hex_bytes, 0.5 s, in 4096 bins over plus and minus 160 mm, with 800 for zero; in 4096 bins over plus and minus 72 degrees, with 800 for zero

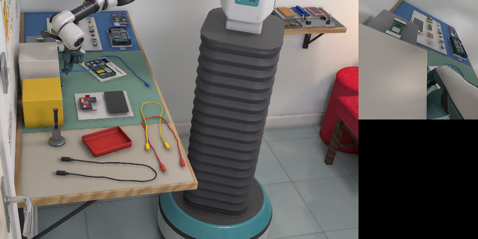R -365 966 1745, -17 99 -3, 2 3 100, 10, tips 13 35 125, 24 60 126, 6 60 125, -10 43 56, -22 42 51. Base. Camera 1020, 5 56 83, 100 -8 0

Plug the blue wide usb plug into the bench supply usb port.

8537C88067E98067FDFFF8088357E38027E87F87FC7E87F8800800800800800800800800800
